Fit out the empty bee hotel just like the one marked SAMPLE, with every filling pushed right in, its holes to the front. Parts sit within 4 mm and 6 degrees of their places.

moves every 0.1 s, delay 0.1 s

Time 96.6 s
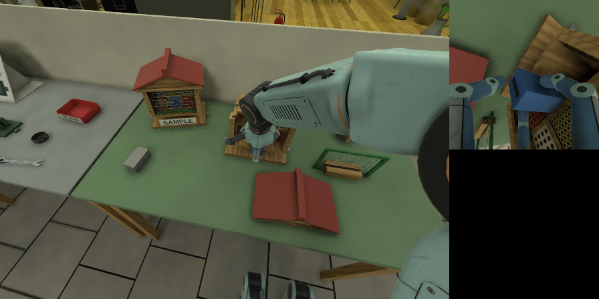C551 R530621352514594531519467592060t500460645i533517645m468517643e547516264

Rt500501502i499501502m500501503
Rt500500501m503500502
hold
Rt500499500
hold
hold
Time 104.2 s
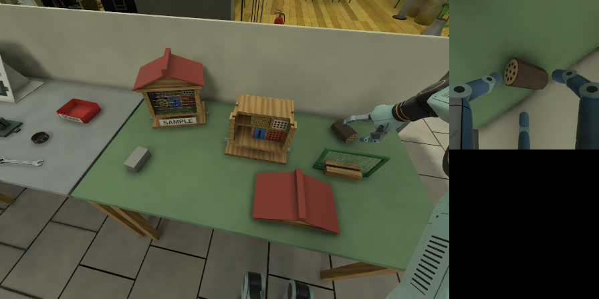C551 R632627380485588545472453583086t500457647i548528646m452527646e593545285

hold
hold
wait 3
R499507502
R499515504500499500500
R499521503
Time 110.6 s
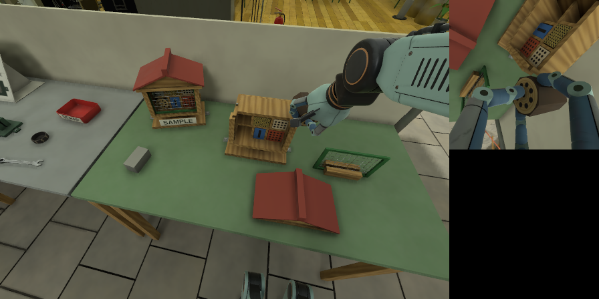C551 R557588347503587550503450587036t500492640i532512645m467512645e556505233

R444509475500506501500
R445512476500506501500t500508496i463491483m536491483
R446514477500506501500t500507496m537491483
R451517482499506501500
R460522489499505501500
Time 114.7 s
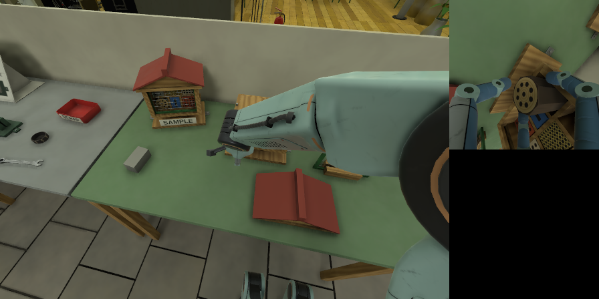C551 R516625353511585551517448584066t500469646i540522647m460522646e543516263

Rm501501500
hold
R500500499
R498500491
R495500481
R493500474500499500500
R490500471501497500500
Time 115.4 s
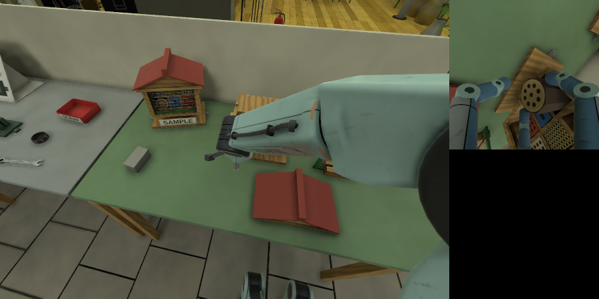C551 R515625349511585551517448584065t500468646i539522647m461523646e543515261

R482501475503492500500
R476501483504488500500
R480501495503489500500i500501500
R490500506502493501500
R498500514
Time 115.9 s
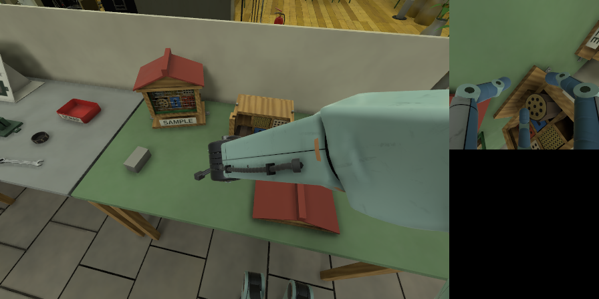C551 R505625339503582557504443582065t500468646i539522647m461523646e543512256

R503500520
R505500523
R505500524
R505500524
R505500523
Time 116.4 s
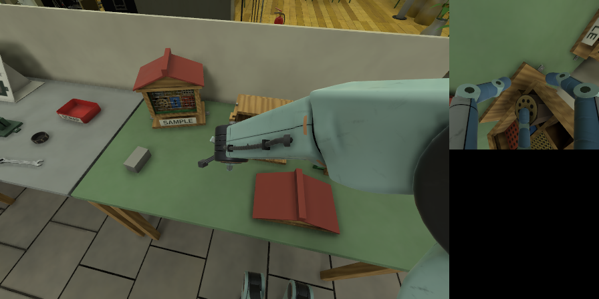C551 R506625349501582557503443582065t500468646i539523647m461523646e542515261

R506499524m500500501
R505500523
R504500519m499501501
R503500515
R502499512m499502500
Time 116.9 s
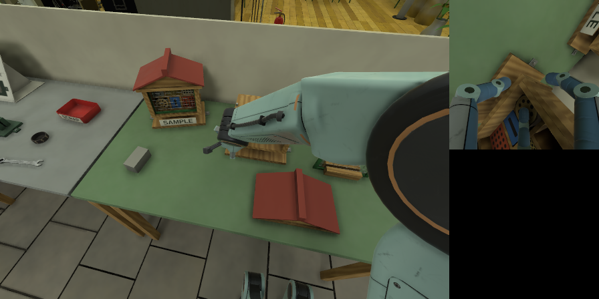C551 R509625361501582557503443582065t500468646i539523647m461522647e541518267

R502500509m499502499
Rm500502499
Rm498504499
R500500501m496507500
Rm494509500
R500500499m493511501
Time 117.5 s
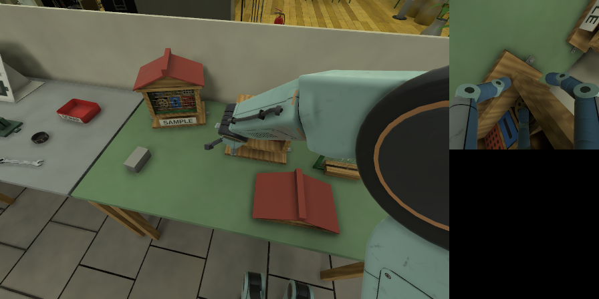C551 R510625365502582557503443582064t500468646i539523647m463521646e541520269

R498500490m493512501
R495499479
R492500469500498499500m498503501
R487500465500496500500m503494501
R478500475498490500500m504492500
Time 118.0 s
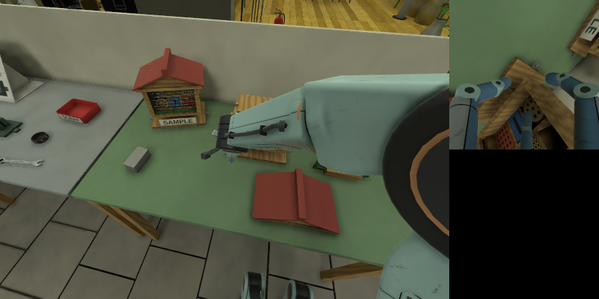C551 R507625355501582557501443582071t500468646i539523647m456531647e541517265

R468501488495484499500m504493500
R464501498495481499500m503496499
R464501501495480499500
R465500502495479499500
R465500503495479499500
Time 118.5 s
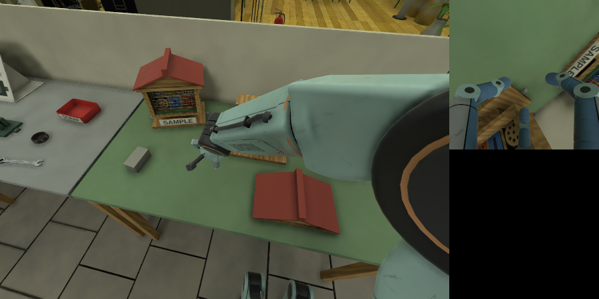C551 R491625350487586550478449583066t500468646i539523647m461523647e539517264

R464501504495479498500
R463501503496479498500
R470500502497482498500
R479500501498488499500
R490500500499494500500
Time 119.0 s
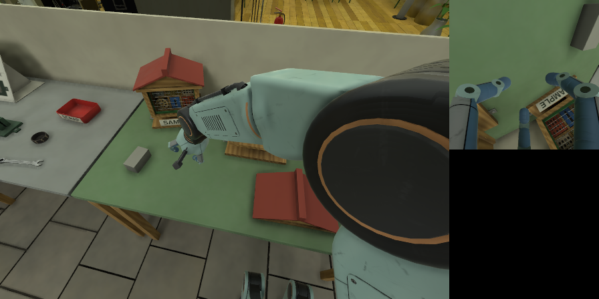C551 R471625351474590534444457571065t500468646i539523647m461523646e532522270

R497500500
hold
hold
B500502500
B501506500
B503512500
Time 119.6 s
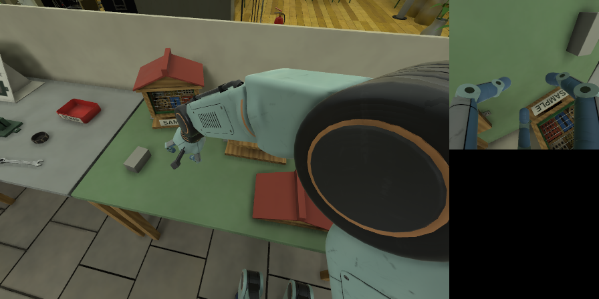C551 R469625351473590533442457570065t500468646i539523647m461523646e531523271

B504519499
B506525499
B507529499
B507531500
B507533500
